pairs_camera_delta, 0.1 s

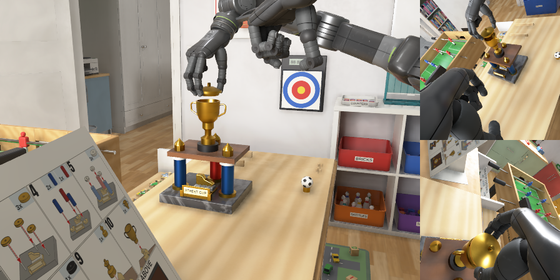R -3 -120 898, -1 97 25, -74 17 -65, 53, tips 15 11 124, 24 79 126, 6 79 125, -10 43 56, -22 42 51. L 121 -103 579, 12 94 32, 54 21 -82, 28, tips 16 -17 107, 16 -76 108, 6 -44 74, -10 -40 66, -21 -39 60. Base. Camera 1125, 0 -97 -25

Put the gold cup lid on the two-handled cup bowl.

R: position x=+0 y=+2 z=+1 rotation rx=-0.4 ry=+0.1 rz=-0.4 grip=-15 thumb thumb_x=+1 thumb_y=+19 thumb_z=-2 index index_x=-1 index_y=-10 index_z=-1 middle middle_x=+0 middle_y=-9 middle_z=-2 ring ring_x=+0 ring_y=+0 ring_z=+0 little little_x=+1 little_y=+0 little_z=+0 | L: position x=+0 y=+0 z=+0 grip=-1 thumb thumb_x=+0 thumb_y=+0 thumb_z=+0 index index_x=+0 index_y=+0 index_z=+0 middle middle_x=+0 middle_y=+0 middle_z=+0 ring ring_x=+0 ring_y=+0 ring_z=+0 little little_x=+0 little_y=+0 little_z=+0 | base forward=+0 left=+0 turn_left=+0.0
